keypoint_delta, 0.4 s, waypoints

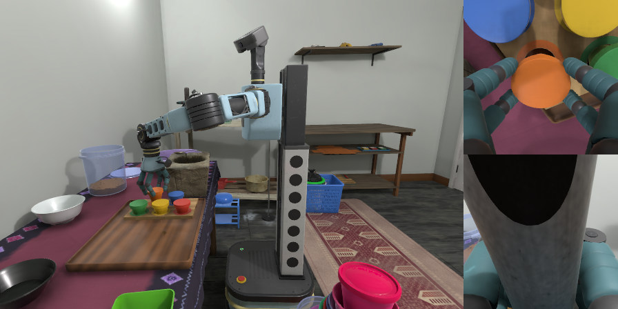R -333 29 1459, -96 5 -26, -26 0 97, 0, tips 19 12 115, 19 -17 84, -19 -20 80, -19 10 103. L -297 326 849, 1 100 0, -50 0 -87, 40, tips 19 28 130, 19 -29 131, -19 -30 131, -19 31 131. Base. Camera 1106, 0 22 97, 100 2 0

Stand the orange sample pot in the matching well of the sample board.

R500495499500506499500506499t500512490i500496501m500497504r500508489 L501517499507501513492501487t500490498i500515496m500517496r500482496 B500500500
